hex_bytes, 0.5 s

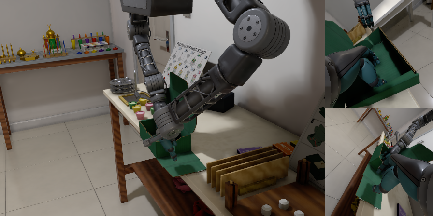R 0 556 1061, 26 94 24, -32 -15 94, 43, tips 16 18 124, 21 76 125, 4 77 125, -12 78 121. L -31 610 1314, 0 100 0, -36 0 93, 57, tips 15 -11 124, 21 -82 125, 4 -83 125, -13 -85 122. Base. Camera 1427, -2 35 94, 100 5 0

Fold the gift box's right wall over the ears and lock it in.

B6F5E59E97653FF6D884B7F37AF8087FD8417FC80081A7FB80080080080080080080080080061D800800800800800800800800800800800800800800800
